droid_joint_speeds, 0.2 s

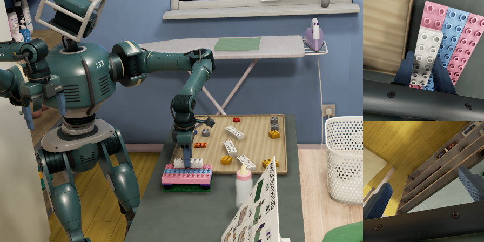R joints -32 139 50 94 130 -93 18, 433 -250 326, 1 0 -100, -35 94 -1, 110. L joints 97 35 -104 86 -84 80 100, 523 177 77, 1 0 -100, 77 -64 1, 30. Torso joints 371. Base. Camera 1961 -648 945, -80 45 -40, 52 85 -7

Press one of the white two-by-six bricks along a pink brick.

[0.00, 0.00, 0.00, 0.00, 0.00, 0.00, 0.00, 0.00, -0.01, -0.01, 0.00, -0.03, 0.00, -0.01, -0.02, 0.83, 0.001, 0.000, 0.000, 0.00]
